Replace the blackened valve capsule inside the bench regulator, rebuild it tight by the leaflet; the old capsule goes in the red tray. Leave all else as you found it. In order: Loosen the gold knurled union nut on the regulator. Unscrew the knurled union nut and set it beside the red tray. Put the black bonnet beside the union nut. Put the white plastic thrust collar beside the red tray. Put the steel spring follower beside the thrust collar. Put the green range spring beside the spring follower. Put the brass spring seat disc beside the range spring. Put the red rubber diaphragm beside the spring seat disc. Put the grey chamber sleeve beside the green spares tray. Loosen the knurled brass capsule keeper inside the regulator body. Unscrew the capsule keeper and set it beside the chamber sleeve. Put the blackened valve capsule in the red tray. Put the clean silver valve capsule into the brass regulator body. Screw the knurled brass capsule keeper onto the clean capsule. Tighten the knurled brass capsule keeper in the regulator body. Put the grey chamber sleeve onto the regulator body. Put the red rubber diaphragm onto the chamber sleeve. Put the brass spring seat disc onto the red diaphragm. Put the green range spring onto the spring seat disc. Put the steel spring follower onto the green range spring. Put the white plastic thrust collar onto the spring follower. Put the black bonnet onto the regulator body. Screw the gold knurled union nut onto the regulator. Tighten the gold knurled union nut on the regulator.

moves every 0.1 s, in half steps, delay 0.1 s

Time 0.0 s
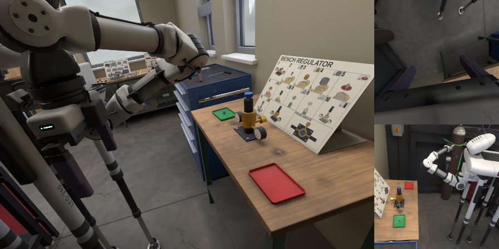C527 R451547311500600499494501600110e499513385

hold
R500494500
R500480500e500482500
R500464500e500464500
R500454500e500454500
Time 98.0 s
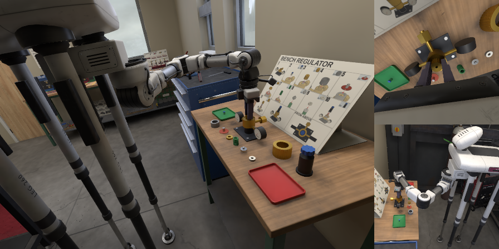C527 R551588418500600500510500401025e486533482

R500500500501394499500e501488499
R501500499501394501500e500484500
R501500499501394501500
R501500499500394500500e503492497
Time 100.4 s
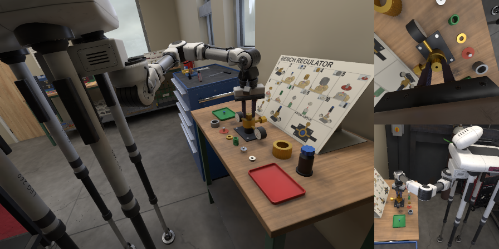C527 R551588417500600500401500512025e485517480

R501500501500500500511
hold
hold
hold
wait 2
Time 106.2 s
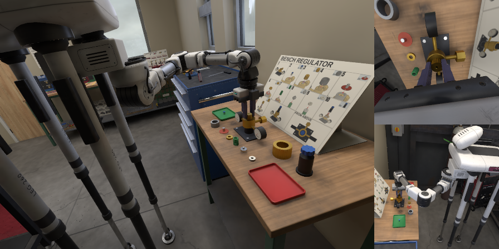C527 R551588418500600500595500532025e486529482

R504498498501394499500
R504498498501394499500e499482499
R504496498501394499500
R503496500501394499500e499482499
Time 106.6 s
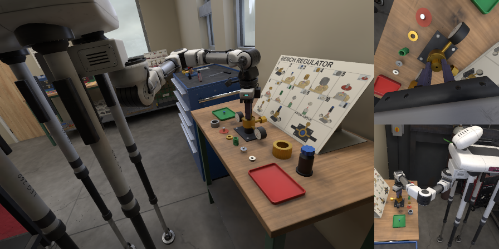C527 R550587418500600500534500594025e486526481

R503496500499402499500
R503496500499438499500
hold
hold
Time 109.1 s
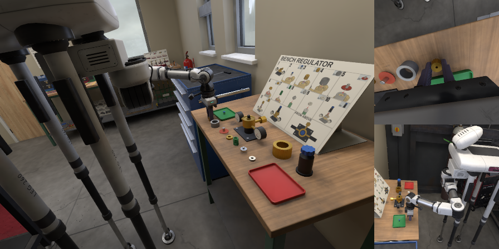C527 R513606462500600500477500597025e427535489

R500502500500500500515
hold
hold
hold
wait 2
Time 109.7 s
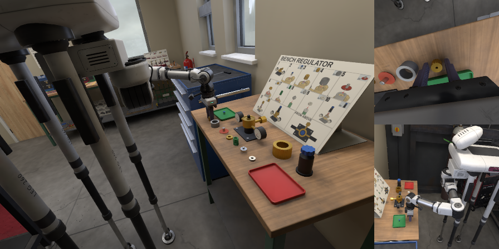C527 R513606462500600500477500597040e427535489

R501488499
R500466500
R511446488500500500493e513466501
R532434464
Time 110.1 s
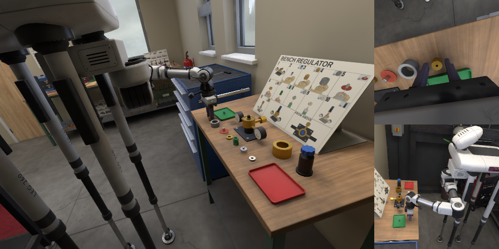C527 R513603462500600500477500597040e427533489

R549438442
R559450432
R564458426e601474502
R567464423e607470494
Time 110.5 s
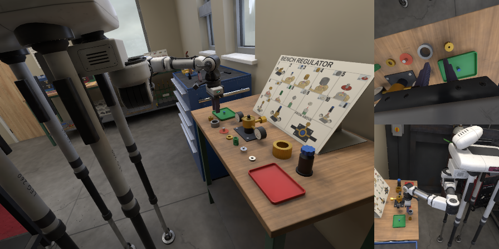C527 R523590451500600500477500597033e441527490

R568468421
R568472421
R568480421
R568486421500500500500e604486467
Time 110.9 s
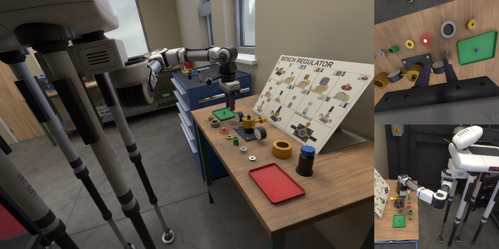C527 R537583434500600500477500597033e464521488

R559494432
R543506450
R525512472
R509508490
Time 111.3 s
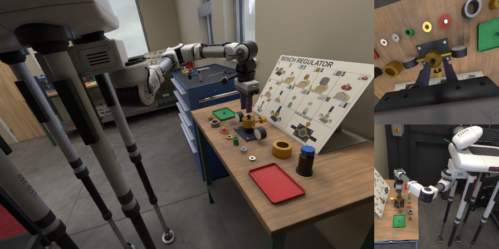C527 R550581419500600500477500597033e484520481

hold
R500500500
hold
R500506500
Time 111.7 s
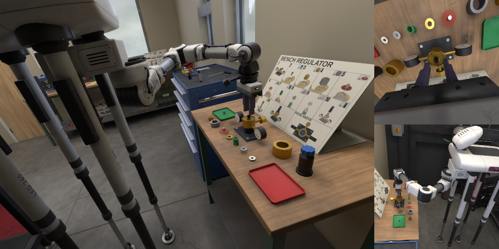C527 R551582418500600500477500597033e485521481

R500516500
R500524500
R500524500
R500518500
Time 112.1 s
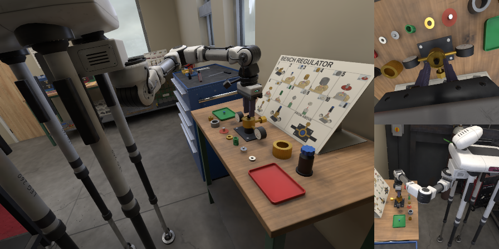C527 R551585418500600500477500597033e486522481

hold
R500502500
R500500500500500500468
hold
hold
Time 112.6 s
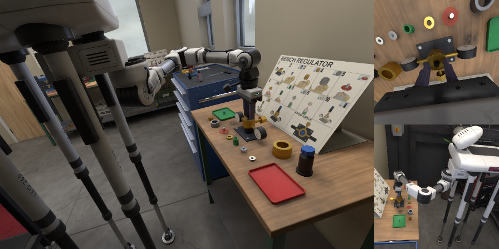C527 R551588418500600500477500597033e486524481

hold
hold
hold
R500498500
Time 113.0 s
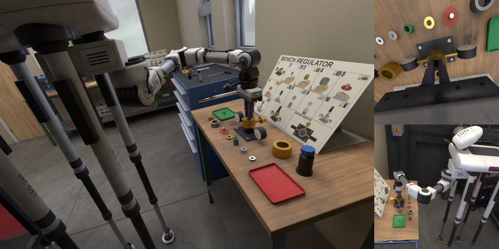C527 R551588418500600500477500597011e486524481

R500480500e499486499
R500462494e497472497
R497460462
R497472425
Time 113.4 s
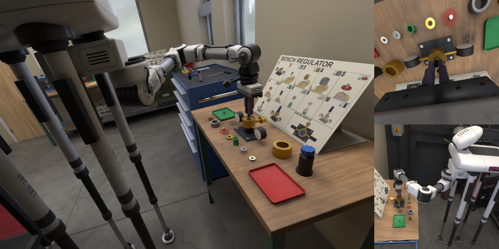C527 R551582416500600500477500597011e486521481

R499490402
R497504395e571490451
R494514396e571492445
R494518396
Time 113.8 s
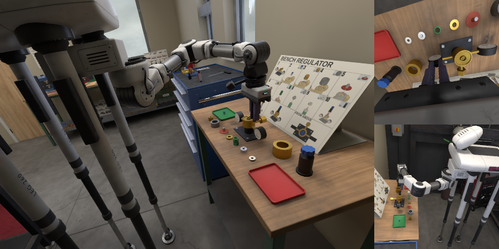C527 R550581395500600500477499597011e498518472

R496522394
R497524395
R496526397e565506424
R496530397e561506420
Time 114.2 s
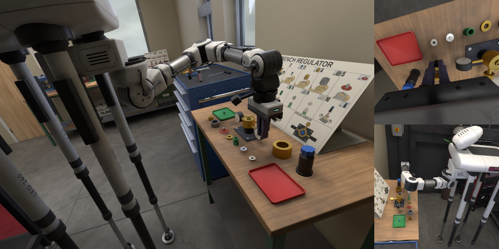C527 R549586372500600500477500597011e514520459

R496534400e555514421
R496540402e551522416
R497548414
R498554431
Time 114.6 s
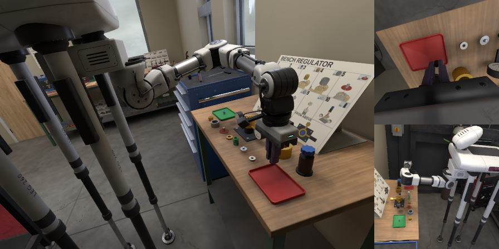C527 R548594350499600500477500597011e527522440

R498546460
R499532489
R500522500
R500516500
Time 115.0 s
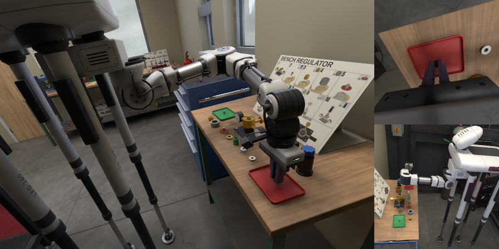C527 R547603343500600500477500597011e531528432

R500508500
hold
hold
R500504500501500499515
hold
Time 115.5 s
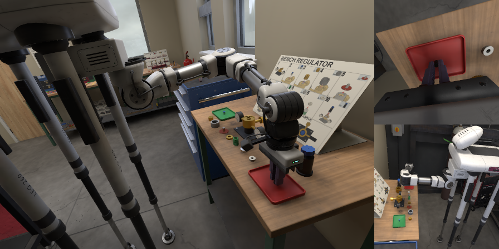C527 R547604343500600500477500597011e531530432

hold
hold
hold
R500500500
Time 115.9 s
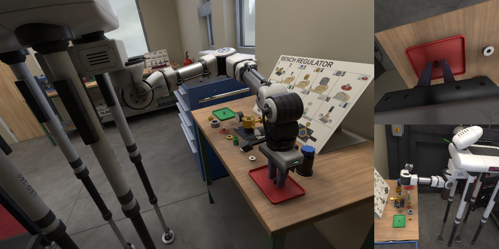C527 R547605343501600500477500597026e531529431

R500488500
R500470500e497480503
R498456520500500500506e490470518
R494448551e476468548
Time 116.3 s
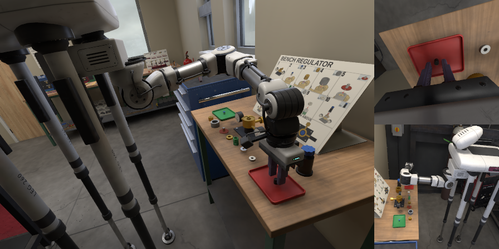C527 R547601344501600500477500597032e531528431

R490454580e462474576
R490464595e450478589
R489476603e441482592
R487484607e435488587
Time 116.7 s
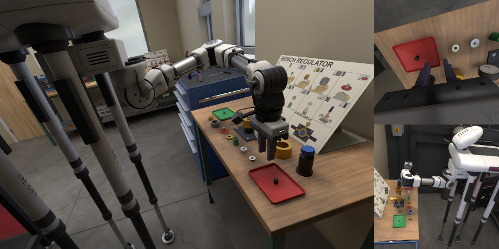C527 R545592361501600500477500597032e523522446

R487488607e428492586
R487490607e424494579
R487492607e418498577
R487494607500498503500e416496567
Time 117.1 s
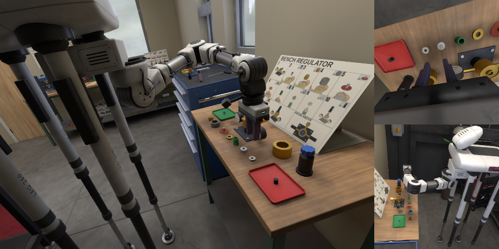C527 R543589385501600500477500597032e508520465

R487496607
R487498607
R487500607
R489500605e410500540
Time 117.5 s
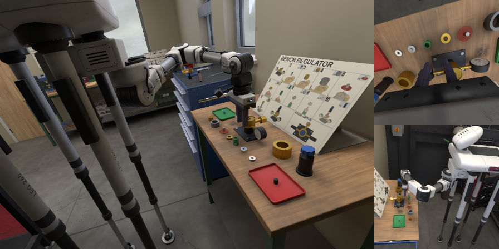C527 R541588406500600500477500597032e488520479

R489502605e410498535
R486504606e412504529
R486506606e418508523
R487508607e426512517
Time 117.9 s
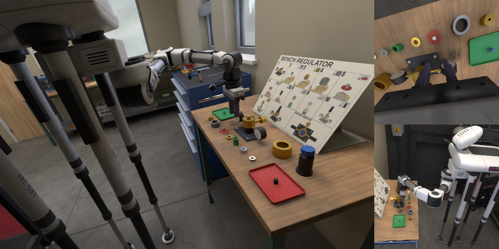C527 R538589432500600500477500597032e468521487

R487512607e429514514
R489514605e438514509
R490518604e446512506
R489526603e453514504
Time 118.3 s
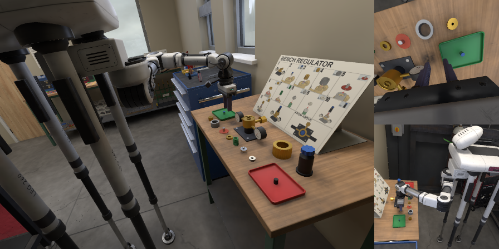C527 R535591455500600500477500597032e453524490

R489532584e465520503
R493534556e479520503
R497528530e494512500
hold
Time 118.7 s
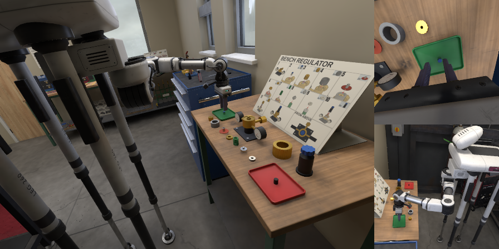C527 R533598471500600500477500597032e445528491

hold
hold
hold
R501522501
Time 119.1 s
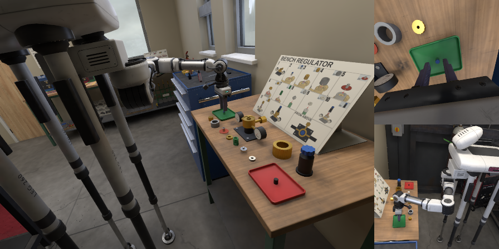C527 R533599472500600500477500597032e445529491

R502538504499500499468
R500528503
hold
hold
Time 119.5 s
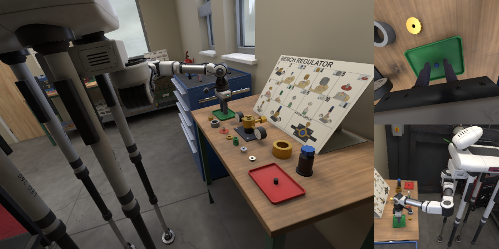C527 R534604472500600500477500597032e445532491

R501500499
hold
hold
hold
R500496500
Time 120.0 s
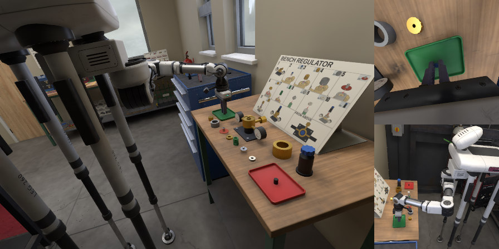C527 R534604472500600500477500597011e445532491

R500476500
R501454496
R510440471e517462496
R520440442
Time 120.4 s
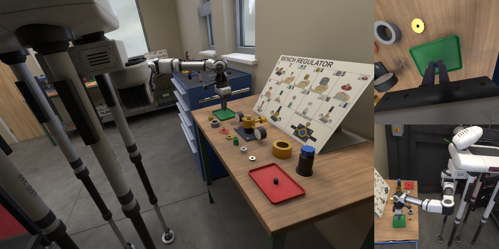C527 R534597471501600500476500597011e445530491

R525448421
R530460409
R532468405e566474489
R530474403
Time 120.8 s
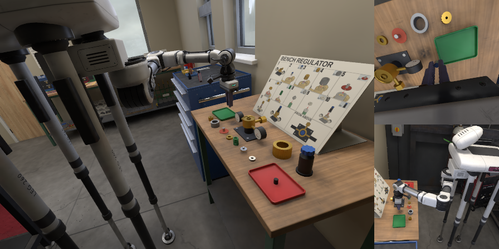C527 R540587453500600500477500597011e454523490

R531478402
R533482400500500500500e582486477
R531490402e579484474
R529496408500502500500e578490470
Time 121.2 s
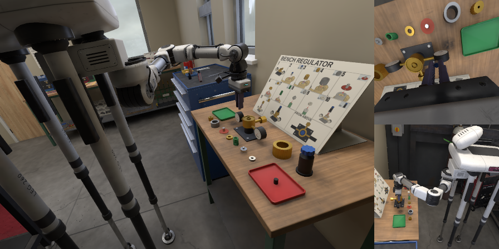C527 R547582432500600500477500597011e471519486

R523506429
R516514452
R507512477
hold
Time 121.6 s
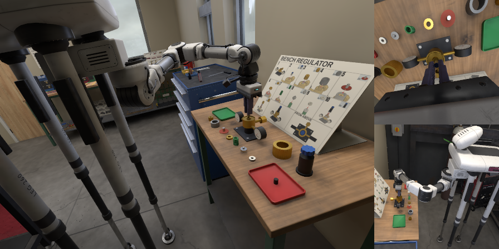C527 R551584418500600500477500597011e485518481

R500500500
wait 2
R501502501
R501506501
R500512500
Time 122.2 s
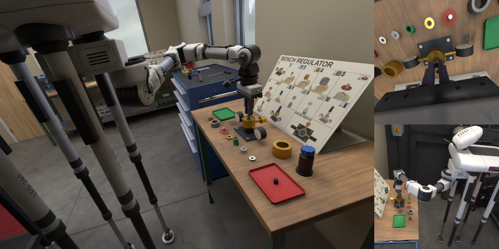C527 R551585418500600500477500597011e485519480

R500514500
R500514500
R500514500
hold
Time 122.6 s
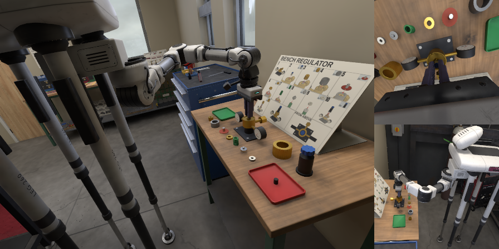C527 R551587418500600500477500597011e486520481

hold
R501504501
hold
R501504501500500500515
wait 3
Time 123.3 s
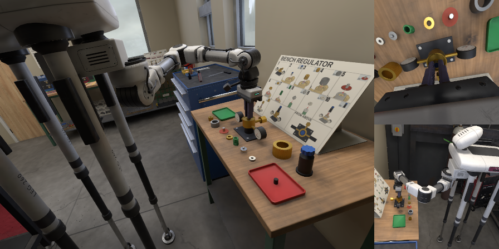C527 R551588418500600500478500597011e486521481

hold
hold
R500496500
R500482500
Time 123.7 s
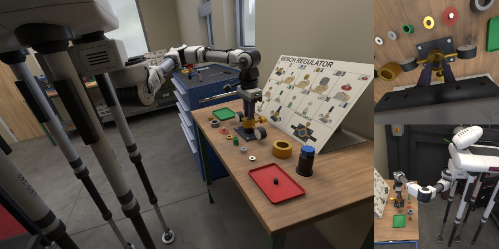C527 R551588418500600500477500597026e486521481

R496468504500500500519
R473468530e457478515
R451478558e424484528
R438496576e403498534
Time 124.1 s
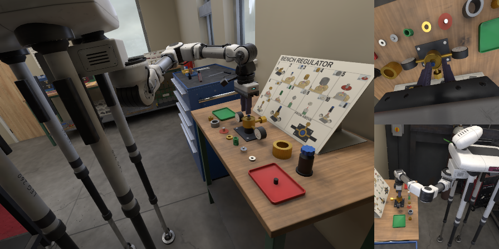C527 R547582422500600500477500597029e482518482

R432510579e393508533
R431520580e391514526
R431524580e393514517
R432528579
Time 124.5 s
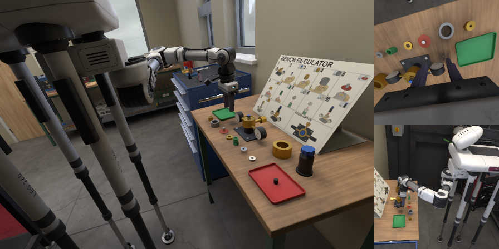C527 R534584437500600500477500597045e459519489

R435532576
R436540574
R441546568e415522493
R457544550e439516493
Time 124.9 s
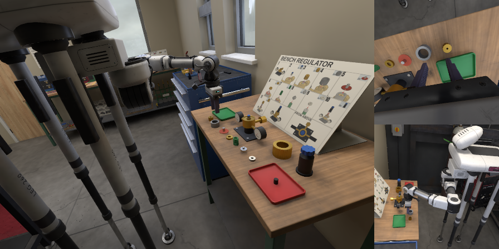C527 R518593456500600500477500597045e436525490

R476538530e469514496
R491524513
R496508504
hold
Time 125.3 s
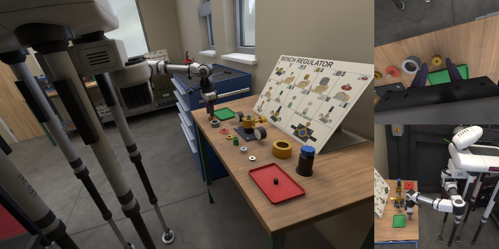C527 R514600462500600500478500597045e428528489

hold
R500512500
R501526501
R503532500
